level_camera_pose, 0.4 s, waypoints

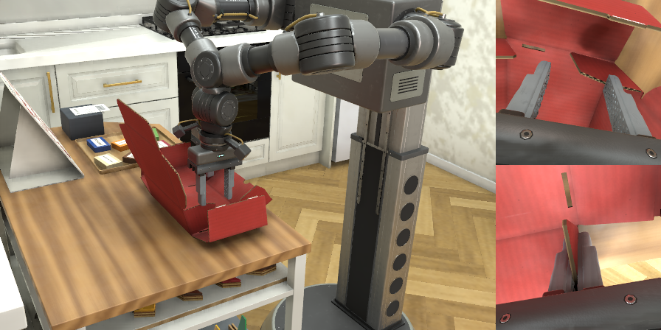R -96 622 1357, -5 99 12, -58 -13 80, 2. L -64 567 1103, -1 100 -1, -85 -1 -53, 55. Base. Camera 657, 1 41 91, 100 -1 0
R476655589495599512442487580002 L484642526499600499415499447055 B500500500

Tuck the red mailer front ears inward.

R474655588519594528439489578000 L484643526500600500415500448055
